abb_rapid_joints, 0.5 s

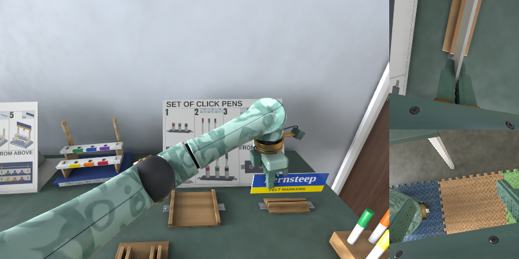R joints 63 114 -46 124 133 -69 -4, 421 -438 141, 35 24 -91, 57 -82 0, 110. L joints 92 6 -52 62 104 -125 29, 670 42 93, 11 -17 -98, -86 -51 -1, 2. Torso joints 165. Base. Head 28 27. Camera 230 43 455, 78 43 -45, 48 -88 0
T_ROB_R: MoveAbsJ [63.0,114.0,-46.2,123.7,133.1,-69.4,-3.6], vmax, fine, tool0;
T_ROB_R: g_MoveTo 110.0;
T_ROB_L: MoveAbsJ [91.9,6.0,-52.5,61.9,103.9,-124.7,29.0], vmax, fine, tool0;
T_ROB_L: g_MoveTo 2.2;
Set_torso [164.9];
Set_base [0.0,0.0,0.0];
Set_head [28.5,26.8];

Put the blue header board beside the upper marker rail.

T_ROB_R: MoveAbsJ [63.0,113.9,-46.3,123.7,133.0,-69.3,-3.6], vmax, fine, tool0;
T_ROB_L: MoveAbsJ [92.6,25.3,-51.5,81.3,122.0,-135.4,42.4], vmax, fine, tool0;
T_ROB_L: g_MoveTo 0.3;
Set_base [0.1,-0.1,0.0];
